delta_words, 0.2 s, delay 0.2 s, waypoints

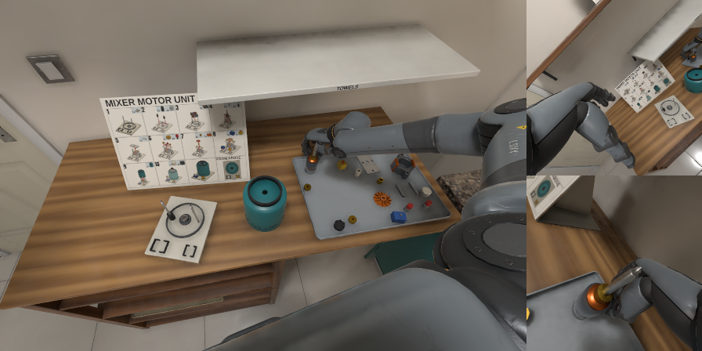R 178 652 576, 0 100 0, -62 0 78, 23, tips 17 27 124, 25 66 124, 6 66 124, -13 40 67. L -423 102 136, -1 100 0, -1 0 -100, 96, tips 17 13 122, 29 -106 123, 6 -107 125, -18 -107 121. Base. Head -20 54. Camera 1589, 0 80 59, 100 0 0

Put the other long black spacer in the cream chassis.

R right 0 tipaway 0 close 13t500508500i500494500m500492500r500500500 L left 1 down 1 tipaway 0 B500500500
